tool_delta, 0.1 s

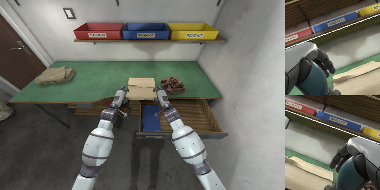R 106 596 527, -28 65 71, 0 -74 68, 45, tips 21 25 153, 30 91 155, 6 91 155. L -130 598 529, 28 65 71, 1 74 -68, 45, tips 21 -26 153, 30 -91 154, 6 -91 155. Base. Head 0 49. Camera 1464, 0 75 66, 100 0 0

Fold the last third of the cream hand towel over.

R502484500500500500504t500498500i500502500m500502500 L499515504500499501504t500502500i500498500m500498500 B500500500
